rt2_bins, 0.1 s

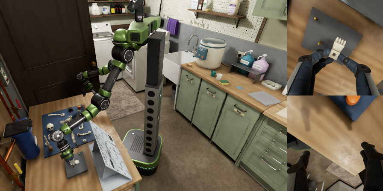R 559 39 87, 0 0 -100, 100 0 0, 126, tips 0 -75 146, 12 74 147, -12 74 147. L 254 768 75, 3 -5 -100, -92 40 -5, 12, tips 0 15 145, 12 -18 147, -12 -11 145. Base. Camera -373 1270 1069, 23 -80 -55, -96 -28 2

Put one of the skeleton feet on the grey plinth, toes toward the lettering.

0 128 128 128 128 128 128 0 128 128 128 128 128 128 128 128 128 129 128 127 129 128 126 255 128 128 128 128 128 128 128 128 128 128 128 128
